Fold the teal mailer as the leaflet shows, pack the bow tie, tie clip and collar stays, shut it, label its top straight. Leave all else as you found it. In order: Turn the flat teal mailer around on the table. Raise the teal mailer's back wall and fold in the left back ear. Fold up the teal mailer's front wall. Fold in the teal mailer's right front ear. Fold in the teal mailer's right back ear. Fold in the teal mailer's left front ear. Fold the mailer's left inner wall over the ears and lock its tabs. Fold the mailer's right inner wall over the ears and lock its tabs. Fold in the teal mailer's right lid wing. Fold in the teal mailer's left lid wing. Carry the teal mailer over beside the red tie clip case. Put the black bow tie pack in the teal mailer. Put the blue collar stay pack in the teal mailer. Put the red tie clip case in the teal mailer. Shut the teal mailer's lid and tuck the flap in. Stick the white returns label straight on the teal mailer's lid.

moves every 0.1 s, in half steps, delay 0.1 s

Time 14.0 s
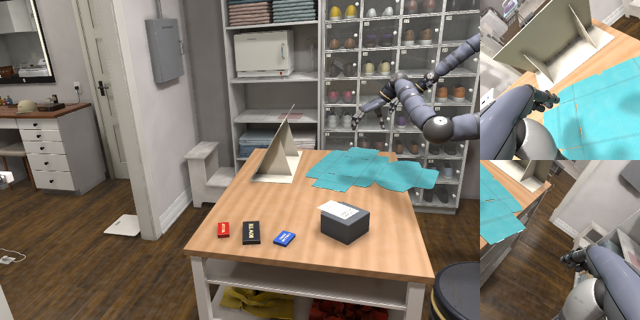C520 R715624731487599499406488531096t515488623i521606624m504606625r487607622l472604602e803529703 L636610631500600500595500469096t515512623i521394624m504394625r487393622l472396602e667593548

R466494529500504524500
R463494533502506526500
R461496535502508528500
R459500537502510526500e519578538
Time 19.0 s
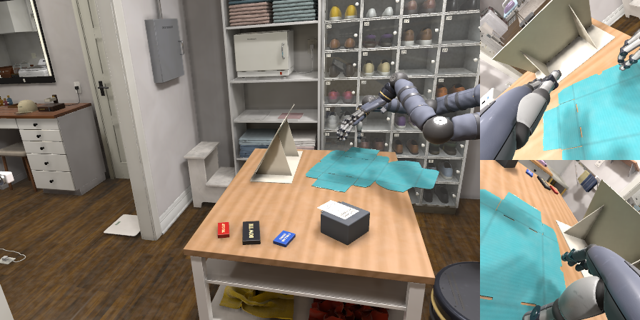C520 R634642687477596488422474443090t550510624i522614621m504616624r487611620l471605602e740615707 L636610631500600500595500469029t556396575i526360601m505346601r482355598l461379588e667592548

Rt487564462l491516485 Li500498498
Ri501506493m501510491r498512489l493513486 Lt497499500i501498497m500499498
Rt486511495i500503496l497506493 Lt497499500i500499498m500499498
Rt492504499l498504495 Lt499500500m500498497
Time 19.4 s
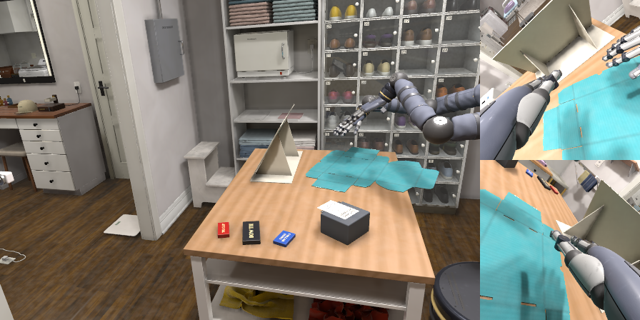C520 R634642687477596488422474443033t563599577i526641600m504652604r482642600l462620590e740615707 L636610631500600500595500469029t557396575i526358599m505348604r482355598l460379587e667592548

R500506500r500501499l499502497 L504504496i500499499
R500516500 L509512489500502502500t501500500i500499499m500497497
R502534498t499501499l499502497 L520526477502504504500
R502552498 L531542466504506506500i500499498m500497496
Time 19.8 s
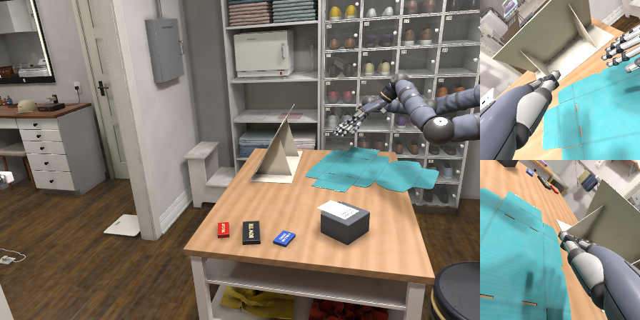C520 R634644687477597487422474443029t556603576i526641601m505654602r482645598l461621588e740616707 L637611630499600500595501469028t556396575i526359600m505349605r482355598l460379587e667594547

R502566500t500501499 L540556455503508508500i501498497m500498497
R502574500e505524490 L544564447501510508500t501500500m500499499
R502574500 L546566445501510508500m500501500
R502568500 L548568446503510508500i500499499
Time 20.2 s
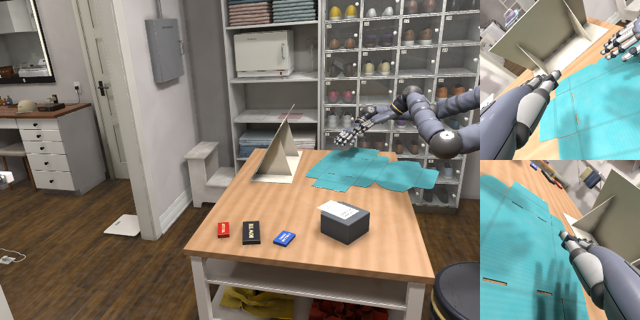C520 R635658687477597487422474443028t556604575i526641601m505654602r482645598l460621587e741621705 L645623621493600502593507463030t556396575i527357598m505345601r482355598l460379587e668603534

R500560500t501500500 L548568446503510508500m500501501l500498497
R500550500 L548568446503510510500t499500500e530534422
R500540498 L548566446503510510500
R502532500 L548568446501510508500
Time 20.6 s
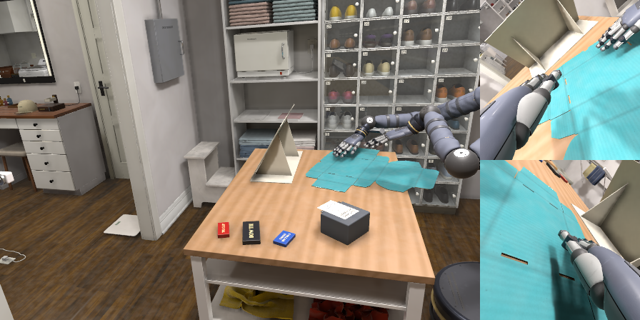C520 R635671687477597487422474443029t557603574i526641601m505654602r482645598l460621587e741626702 L655637609486599506589515457030t556396574i527356597m505346602r482355598l460379587e673613517

R500526500t498501500 L548568446501510508500
R500524500i501502497 L548568446503510508500
R502528500i501501498 L542568449503510508500
R500528500t501500500i501500499m499499501r500501499 L533568458502508506500e544512443
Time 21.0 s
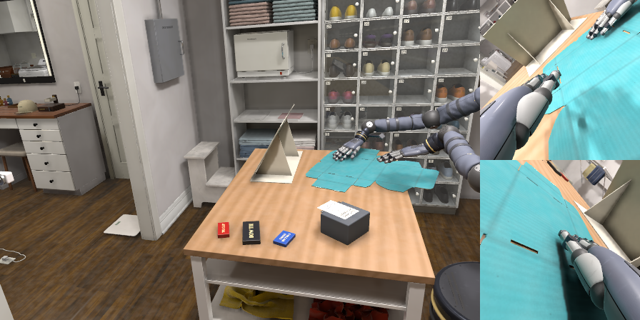C520 R635676687475596487423472443031t556604574i526644597m505655600r482645598l460621587e741628700 L666652597479597509584522450030t556396574i527356597m505347602r482355598l461379587e683619500

R500526500i500497503 L522568474500504504500e531512464
Ri501499500m499497503r500500499 L509566489500502502500
Ri501496503m499496505r500499501l500502497 L500560498
R500520498t499500500i501496503m499495506r500499500 L496550500
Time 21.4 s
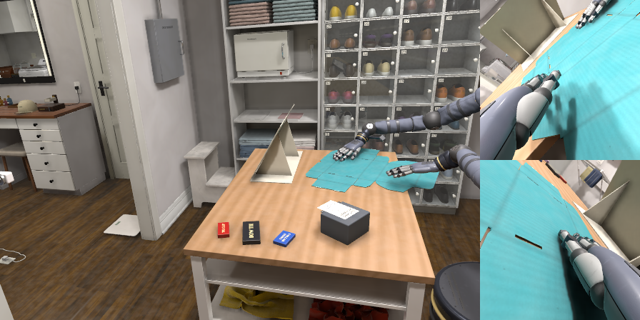C520 R635677687473595485423470444033t557604574i526645595m505657598r482647595l460621587e741629699 L671666591476596511581526447030t556396574i527356597m505347602r482355598l461379587e691622491

Ri501496503m499495506r500497503 L496540500
Ri501496503m499494507 L498534500
Ri501496502m499494507 L498526502
Ri501497501m499493508 L496522502
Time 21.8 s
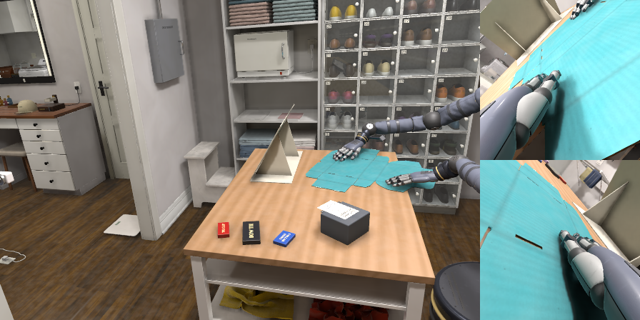C520 R635677687473595485423469444032t556604574i526645595m504656599r482646596l461621588e741630699 L671675590476596511581526447031t556396574i527356597m504346601r482355598l461379587e694626491

R500520500i502498499r501497503 L496518500
Rm500492509 Lr500501501
Ri502499501r501497504 L496512500
R502520500505498490500m500491510r501497504
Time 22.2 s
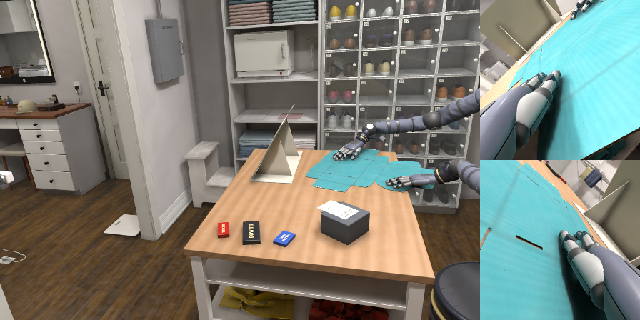C520 R635677687473595486423470444032t556604574i527645592m504656598r482646595l461621588e741630699 L671677591474596513580529448033t556396574i527354594m504344598r482354596l460379587e695627491

Ri501499503 Li500503503m500504505
Ri501498503m500490511
R504520498505500490500i501498504r501496505 L496510498i500504504m500505506r501502502
R512520499505502490500i501497504m500489512 L494508494496504494500m500506507
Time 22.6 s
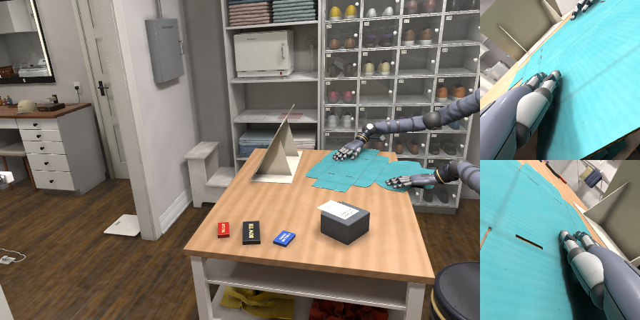C520 R635677687473595486423470444032t556604574i527645593m504656599r482646596l461621587e741630699 L671677591473596513580529448033t556396574i527355594m504344599r482354596l460378587e695627491

R526520496505508490500m500488513r501496505 L493506485496508494500m500507507r501503503
R543520493505512490500i501496505r502495506 L490504475494512494500i500504504
R559520492505516490500i502495506m502487514 L486504469494516494500i499504505m499507507
R567522491503518490500m503486514e567496539 L483506465496518494500m498506507r498502502
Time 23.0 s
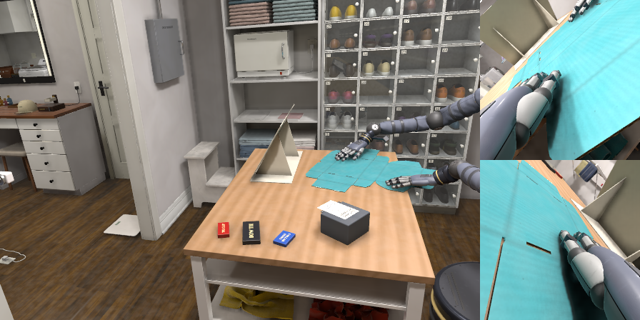C520 R639677685473595488419470450033t556604574i526646593m501656598r481646596l461621587e747631702 L669676588475596514575529441031t556396574i528356595m507345600r484355597l460378587e696623487

R569522489503520492500m504486515 L475508462496520494500i498504505m496506507r497502502
R569524485503520492500i502497504m504485515r502495506 L469508462496520494500i497504505m496506507r497502503
R570524481503520490500i502496504m505484515r502495506 L463510461498518494500m495507508r497503503
R568524479503522490500i501496505 L459510465498520494500i496504505m494507508r497502502
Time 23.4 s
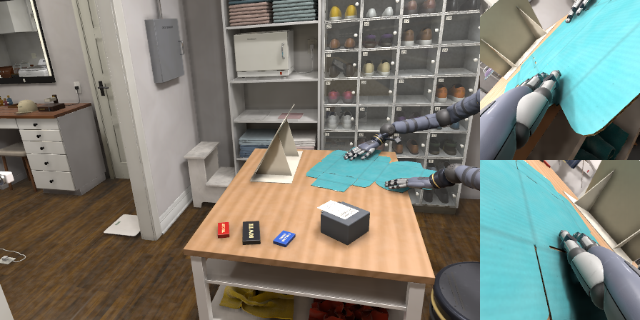C520 R651677683471595492411470465032t556604574i527646594m502656599r482646596l460621587e762630709 L665676582478596518563528428031t556396574i529356596m508345600r483356598l460378587e698614479

R564524479503524490500i501495506m506483516r502496505 L452510466496520496500m494507508
R560524479503524490500 L448510470496518494500i495504505m493507508e482454499
R550524482501518490500i501495506r502495505 L454510476496512494500m492507508
R535524487501512490500i501494507m505483516 L461510483494504494500i495504504
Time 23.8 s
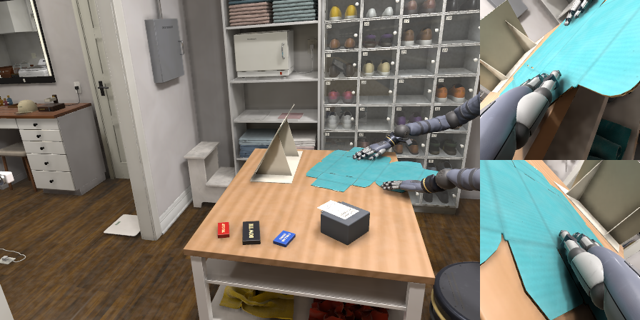C520 R662677679470595498406470481032t556604574i527645595m504655599r483646597l460622587e774634709 L657676577482596523548529417030t556396574i528357597m509346602r481357599l460378587e697605476

R525524492503506490500r501495505 L475510490494498494500i495505505m491507507r501498498
R516524497503502490500m504483517r501494506 Li495504504m490507507
Ri500494507m503482517r500494506 Li495503503
R512524499i500493507m503482518 Lm489507507r501499499
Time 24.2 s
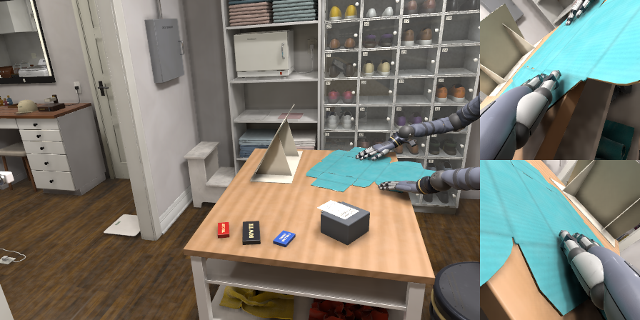C520 R664677678470595499406470486031t556604574i527645595m505655600r484645597l460622587e777636708 L655676577483596524544529415030t556396574i528357598m509347602r482356598l460378586e695602476

Rm503481517 Lm489507506
R512522499r500495505 L490506493494494496500m488507506
R510516499501500492500i500494507m503483516 L492500495496494496500i495502502m487507506
R508508501500500494500m503482516r500495505 L498492498498496498500m490507507
R506500500500500496500 L502482500500498500500i498501501m493507507
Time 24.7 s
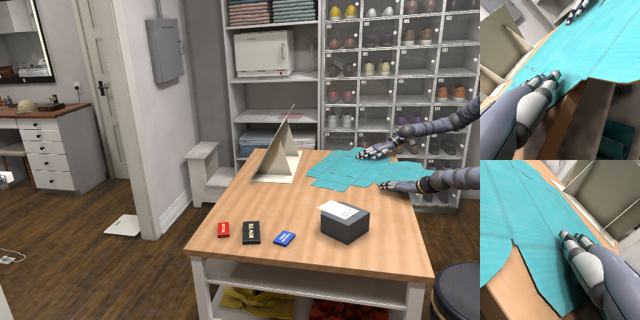C520 R664676677470595499406470486030t556604574i527643597m505653602r483643599l460622587e777636708 L654675576483596524544529415029t556396574i525358598m502348603r482355597l460378586e695601476

R504490500500500498500r499498502 L508470507498500498500i502499499m494505505
R504480500i500495504r499500500 L515462513496502498500i504498498m503498499
R501474492500492496500i500502498m501489509r499504496 L532464529492506497500m507493494
R498474480502482496500i500505494m500493505r500505495 L554472548486512493500m509493493
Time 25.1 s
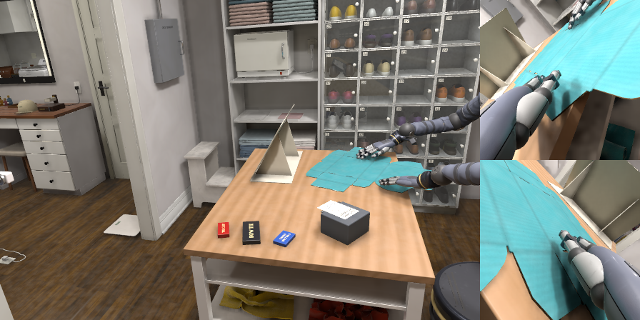C520 R664673677469595499406469486022t556604574i527638603m507643612r483640602l460622587e778635708 L656670577483596523543528414026t556396574i524358598m495354609r482355597l460378586e695598475

R495480463504470494500i500506494m500501499 L570476561483516493500i501499499m506496495
R492486451507460492500i500503496m498511490 L573478566483518493500
R490490443507454492500m498513488l500502497 L571478566483518493500e443490564
R490492441504452494500m498510491l500501498 L571478564483518493500e440486576
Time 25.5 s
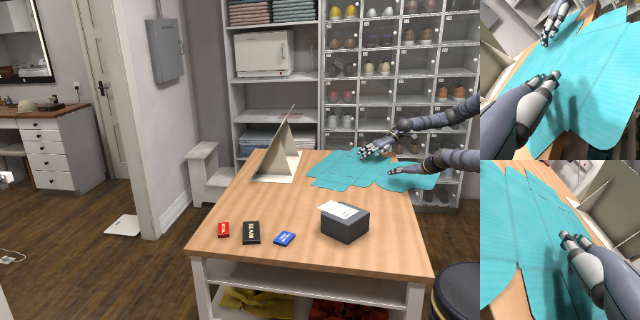C520 R663669670473596496410474466023t556604574i527643598m506641614r482645598l460622586e771630712 L670664589489599513535516408030t556396574i526357597m504347602r482355597l460377586e687596483

R490492441504452494500m499506494 L573478564483516493500l500499498
R490492441505452492500m499504497l499502497 L573478564483516493500
R492500451504460494500m500503497l499502497 L571476564483518493500
R495516465502472496500m500501499 L571478564483518493500
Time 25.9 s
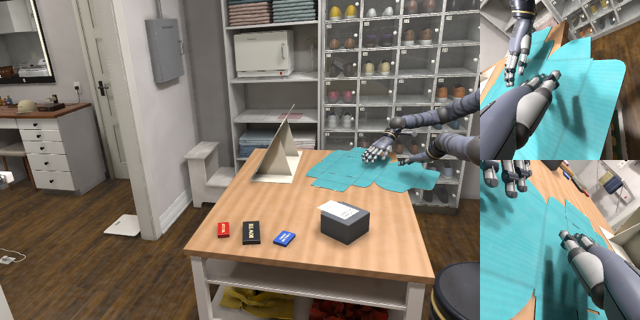C520 R661667657481598492427480435029t556604574i527643597m504652603r483645597l461621588e759627711 L686659602495600501523502403030t556396574i527356597m504347602r482355597l461378587e674594502

R500526480502484498500 L570480561483516493500e465480616
R501528492 L564480557485514493500e476476608
R500524500 L549484544488510495500
R500516500 L532490529494508498500
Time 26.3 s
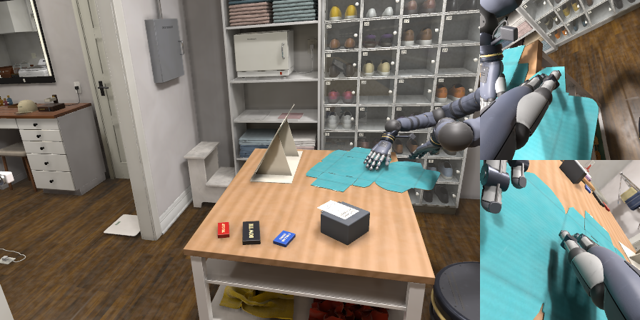C520 R661672652484598492437483424030t556604574i527643597m504653602r483645597l460621588e754628708 L701655615500599488511488401030t556396574i527356597m504347602r482355597l461378587e666590526

R500510498 L517496513498504498500
Ri499499501
R500506500
Ri500499502m500498502 L498500500
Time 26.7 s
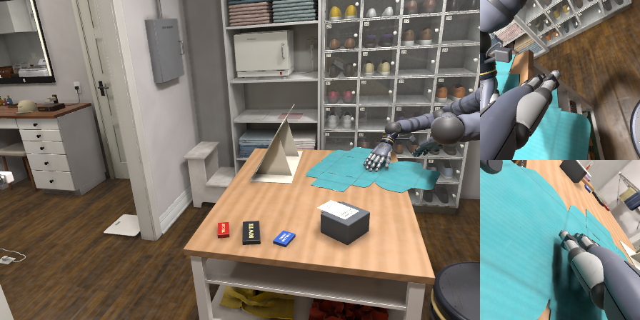C520 R661673652483598491437482425030t556604574i527643596m504655600r483645597l460621588e755629707 L706653619501599484507484401030t556396574i527356597m504347602r482355597l461378587e666589534

hold
Rm500498503
Ri500499501
Rm500497503 L498500500
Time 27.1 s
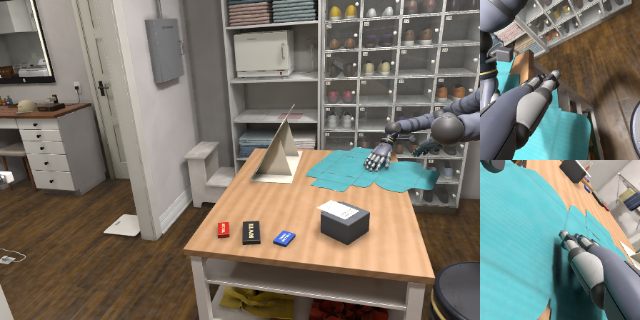C520 R661674652482598490437481425031t556604574i527644597m504655600r483645597l460621588e755629707 L706653619501599485507485401030t556396574i527356597m504347602r482355597l461378587e666589533

Rm500497503
Rm500497503
L498500500
Rm500497504
Ll499499499
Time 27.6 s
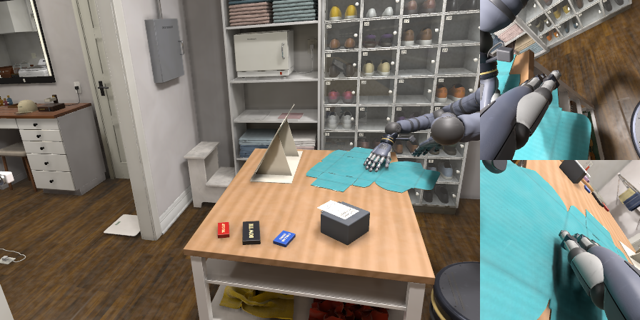C520 R661673652482598490437481425031t556604574i527644597m504654601r483645597l460621587e755629707 L705653619501599485507485401030t556396574i527356597m504347602r482355597l461378587e666589533

Lt500502503i501505506m500510510r500503503
Lt498509511i502512511m501558525r501528520l500509508
Lt492516516i502524519m501602501r505583516l507549519
Lt482521516i501527518m501598457r507603475l516581496
Lt481516510i501520512m501557442r506575445l516572461
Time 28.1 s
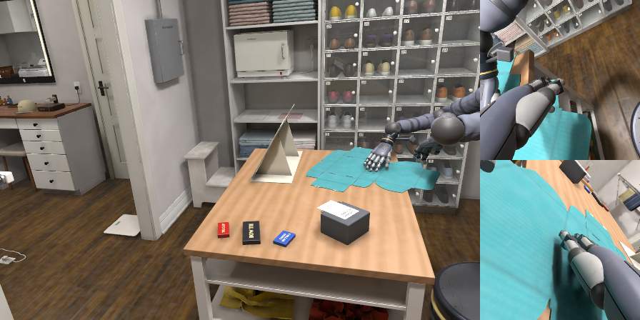C520 R661673652482598490437481425030t556604574i527644597m504654601r483645597l460621587e755629707 L705653619501599485507485401000t551408588i529373612m504428620r485411621l463407604e666589533

Lt485510504r503529449l515536451
Lt493503499i500505503l507505470
Lt498503500m500500493r500500494l500499491
L498504500t500502501m500499495r500499494l500500496
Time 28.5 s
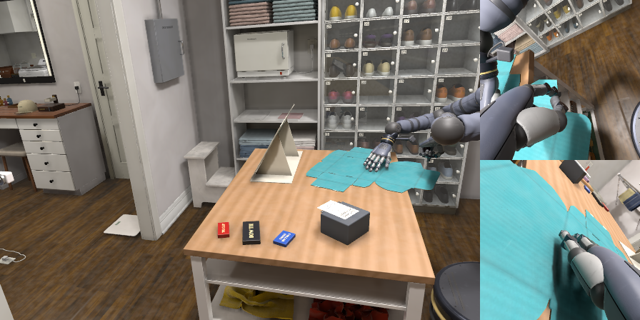C520 R661673652482598490437481425030t556604574i527644597m504654601r483645597l460622587e755629707 L705653619501599485507485401000t532420593i529389621m505461568r490464564l479463557e666589533

L498514500i500501500
L500526498t500501501r500500498
L500540496r500500499
Rm501496503 L499546492
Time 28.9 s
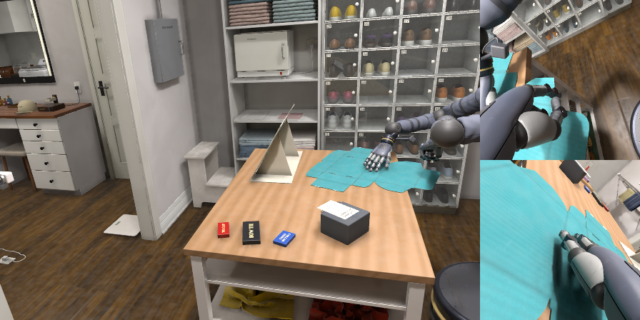C520 R661673652482598490437481425030t556604574i527644597m504654601r483645597l460622587e755629707 L706657619501599485507485401000t533422595i529391621m505460564r490463559l478463554e666591533

L498534480498502500500
Rm501496504l500502497 L496516470
Ri500499502 L497504462
Rm500497503 L494500453498502500500e504486452
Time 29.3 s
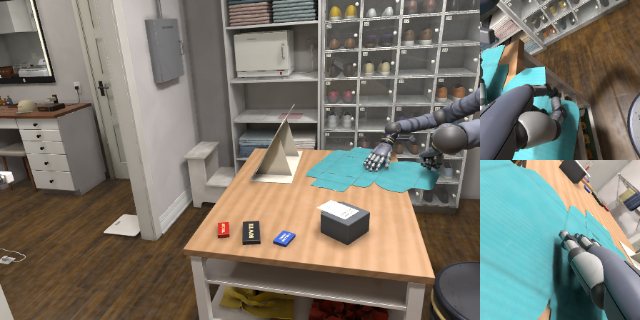C520 R661674652482598490437481425030t556604574i527644597m505654601r483645597l460622587e755629707 L705663614501599484506484402000t533422595i529390621m505460564r490463559l478463554e667595530

Rm500495505 L488500443e508482444
Ri500497504 L485498437498502500500e513482433
Ri499496505m500497504 L481498434498504500500i498504502e518482425
Rm500497504 L477498436496504500500i498505502e521482431
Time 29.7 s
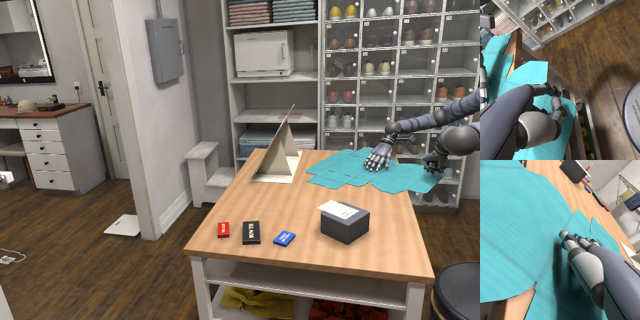C520 R661673652482598490437481425030t556604574i528644597m504653601r483645597l461622587e755629707 L702663601501598483504483402000t533422595i530388620m505460564r490463559l478463554e668592517

Ri499496504m500497504 L475500438496504500500e523478430
Ri499499500m500495506 L471500440i498505502
Ri499496503 L466500441496502500500i498506502
Ri499500499 L464498441i497506502
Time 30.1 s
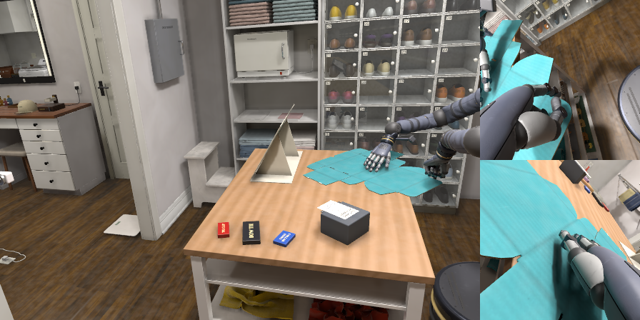C520 R661673652482598490437481425030t556604574i527643597m504654601r483645597l461622587e755629707 L697663588500598481501481402000t533422595i530388621m505460564r490463559l478463554e674588502

Ri499499500 L462500443498498500500
Ri499499501 L462500445500492500500
L460500447500488500500
Ri500499501 L462502451500488500500e538490453
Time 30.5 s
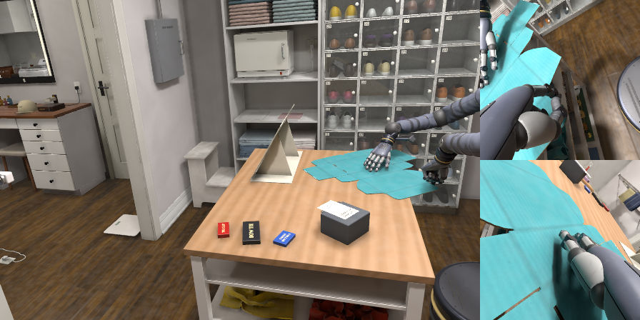C520 R661673652482598490437481425030t556604574i526643596m504654601r483645597l461622587e755629707 L689663576501598480504480402000t533422595i528391622m505460564r490463559l478463554e682585488

Ri500498502 L469502464500490500500i499502501
L478500476500492500500i499502501
Ri500499502m501494506 L489500487
hold
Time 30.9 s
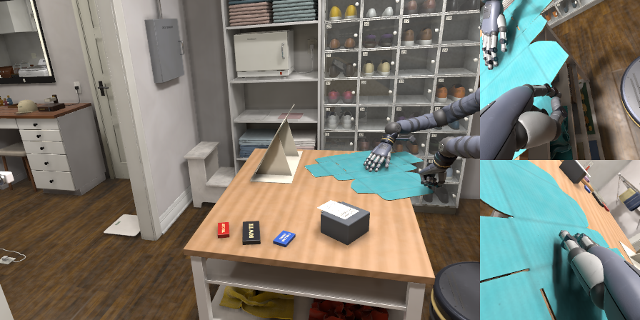C520 R661673652482598491437481425030t556604574i526643597m504654601r483645597l461622587e755629707 L684663569502598481510481402000t533422595i529390621m505460564r490463559l478463554e689584480

Rm501494507
Ri500499501
Ri501500501 L496500500
Rm501494506 L488500493500496500500
Rm501495506 L477500484502494500500
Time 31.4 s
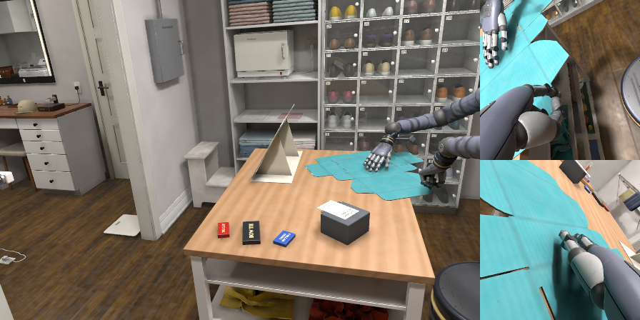C520 R661673652482598490437481425030t556604574i527643597m504654601r483645597l461622587e755629707 L683663569502598481510481402000t533422595i529390621m505460564r490463559l478463554e689584479

Ri500498502 L462500471502490502500
Ri500496504m501494507 L449498462502486502500i497503501
Ri500497503 L443494462502482500500
Ri500499500m502494506 L440492465502482500500i497501501
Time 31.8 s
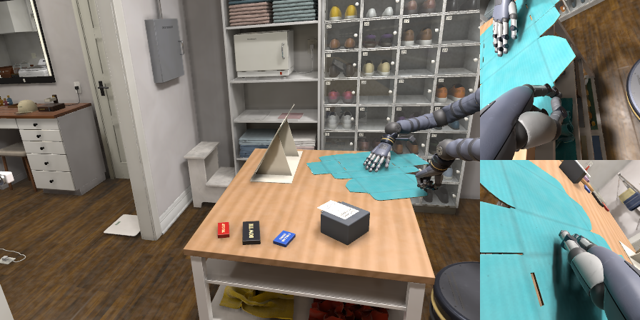C520 R661673652482598490437481425030t556604574i527643597m504654602r483645597l461622587e755629707 L676663563503598482517482403000t533422595i529392622m505460564r490463559l478463554e694584475

Ri499500499m502495504 L438494471502484500500
Ri499501499m502495505 L436494475502484500500
Ri499500501m502494505 L433498479502484502500i499500500
Rm502494506 L433502483502484502500i499500500e490496505
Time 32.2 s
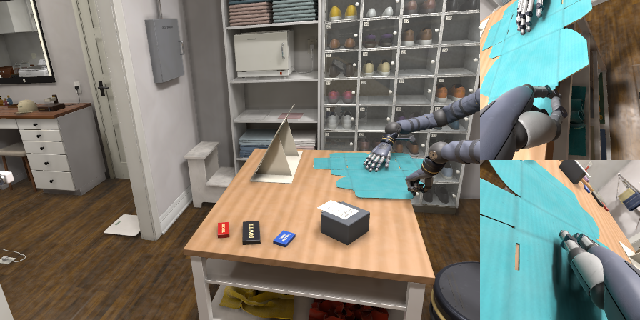C520 R660673652482598490437481425030t556604574i527643596m504653602r483645597l461622587e755629707 L663661556505599485529484406000t533422595i527393623m505460564r490463559l478463554e697584472

Ri500499500 L425502486502482504500i494496499e485494513
Rm502493507 L410502491502480506500i485496500e481496519
Ri500500499l499501498 L412504497502480502500i485497499e474498522
L427504504502482502500i493498499e472498526
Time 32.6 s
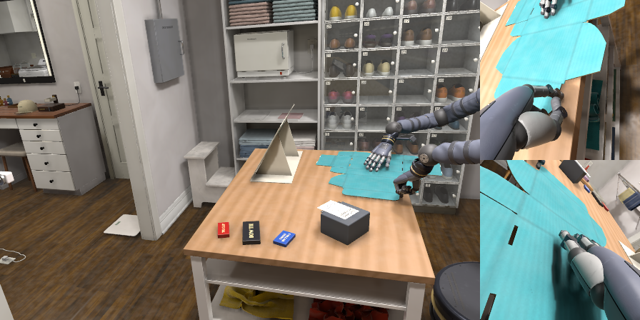C520 R661673652482598491436481425029t556604574i527643597m504653602r483645597l461622586e755629707 L649661554506599487538486409000t533422595i530393623m505460564r490463559l478463554e694583475

Rm503493507 L429504507500482502500i493497499
L437504511500486502500i497495498
L449504512500488502500
Rm505493507 L465504509500492502500i498494498
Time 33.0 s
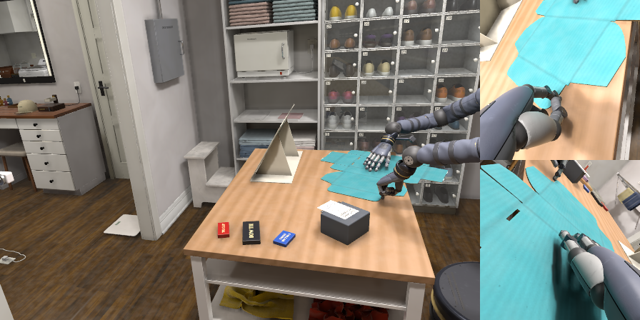C520 R661673652482598490436481425029t556604574i526643596m502652602r483645597l460621588e755629707 L635661555506599489548488413000t533422595i526396623m505460564r490463559l478463554e688583480

Li499493497
L496502504i499492497
Rm506494507 Li500491497
Li500492497
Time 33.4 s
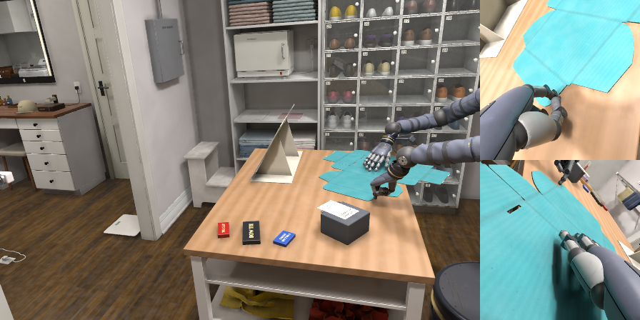C520 R660673652482598490436481426029t556604574i526643597m502652602r483645597l460621588e755629707 L631662556506599490550488414000t533422595i525394622m505460564r490463559l478463554e686583482

L498502504500498500500i501492497
Rm507495505 L489502507500496500500i501491496
L477502514500496500500i502491496
Rm507496505 L460504523502492502500i502491497
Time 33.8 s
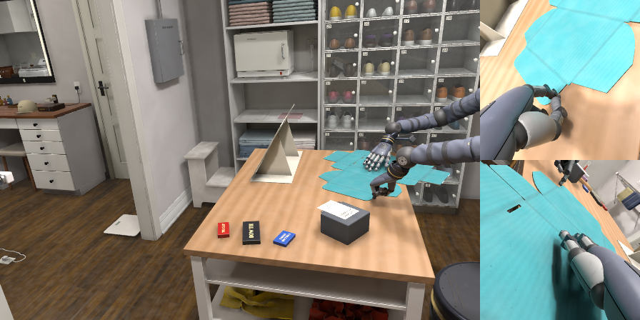C520 R660673652482598490436481426029t556604574i526643597m503652603r483645597l460621588e755629707 L630662556506599490552488415000t533422595i526392622m505460564r490463559l478463554e686583483

L450504530504488502500i503491497
Rm506496505 L445504534504488502500
Rm504492508 L447502538504488502500i503496498e466500548
Rm504495505 L449502542504488504500
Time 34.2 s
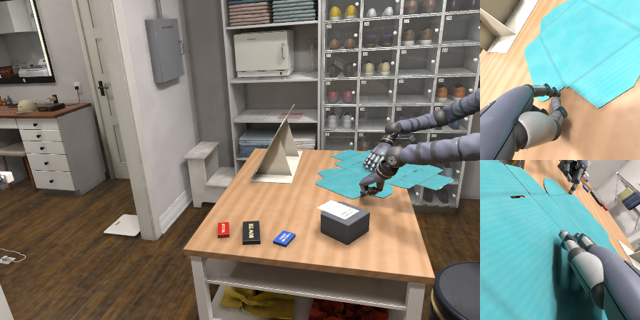C520 R660673652482598490436481426030t556604574i526643596m506654602r483645597l460621588e755629707 L620662561506600493558491419000t533422595i529389621m505460564r490463559l478463554e680585490

Rm503492508 L448504546504488504500i501493497
Rm502494505 L452506546502488502500
Rm502495504 L456502551504488504500i500495498
Rm503497503 L458504555504488504500i500493497
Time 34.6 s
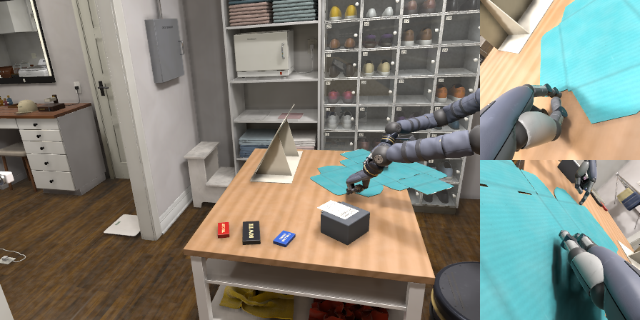C520 R660673652482598490436480426029t556604574i526643596m505652603r483645597l460621587e755629707 L609663570504600495565494425000t533422595i530390622m505460564r490463559l478463554e674586500

Rm503497503 L460504557502488504500i500493496
L466504556502486504500i501496497e479498559
L469502558504488504500i501496498
Rm502496504 L471502562504488504500
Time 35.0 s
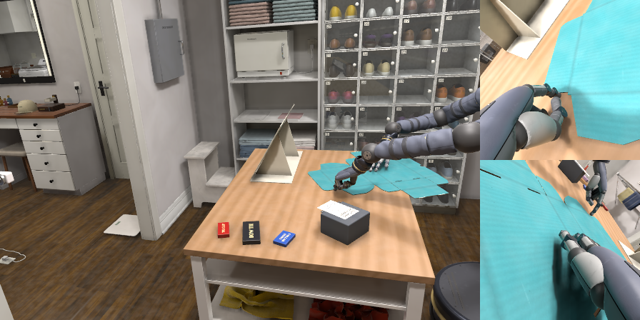C520 R661673652482598490436481425030t556604574i526643596m505653602r483645597l460621587e755629707 L601663582502600498573497431000t533422595i528390621m505460564r490463559l478463554e669587513

Rm503496504 L475504562502488504500
Rm503496505 L479502563502490504500i502497499
Rm504495505 L483502563504490504500
L488502557504492504500i503497499
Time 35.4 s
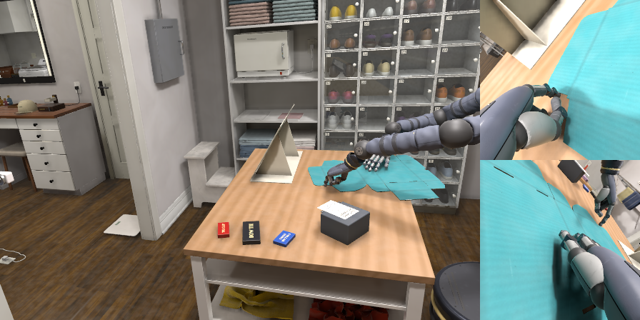C520 R660673652482598490436481426030t556604574i526643596m503653602r483645597l460622587e755629707 L595664594500600500579500438000t533422595i527389621m505460564r490463559l478463554e666589526

Rm505496504 L490504549502494502500
Rm505497504l500502497 L493504544500496502500i504497498e498500548
L495502542500498502500
Rm506496505 L497502538i505496498
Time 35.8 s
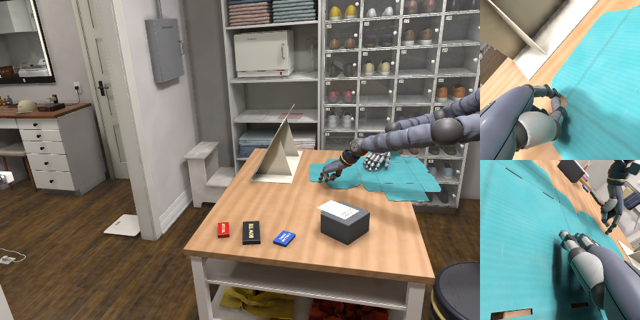C520 R660673652482598490436481426029t556604574i526643596m503653602r483645597l460622587e755629707 L592664605497600502582503443000t533422595i527390622m505460564r490463559l478463554e666590536

Rm506496504 L500502528500500500500
L501502516i505497499
Rm505497504 Li505498499
Li505498499
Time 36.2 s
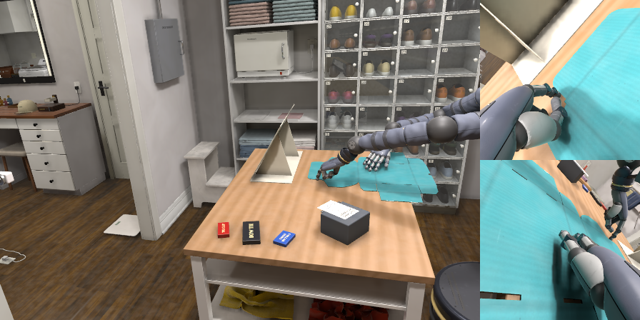C520 R660673652482598490436480426029t556604574i526643596m504653603r483645597l460621587e755629707 L591664610497600502583503445000t533422595i528389621m505460564r490463559l478463554e666591542

Rm505497503 Li504499499
Rm505497503 L502500500
L500496494i504500500
L501490490
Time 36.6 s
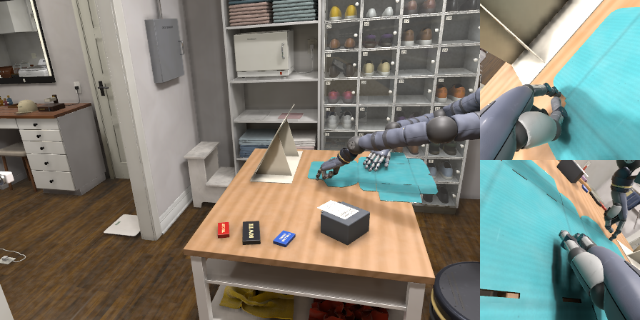C520 R660673652481598490436480426029t556604574i526643596m504652604r483645597l460621587e756629708 L591664610497600502583504445000t533422595i529388620m505460564r490463559l478463554e666591542

L501474484
R502506496m505499501 L506464476500504500500i500501500
R502502496502498496500m505499500 L519468455502510500500i497502501
R502494498m505499500 L535480438502516500500i496501501
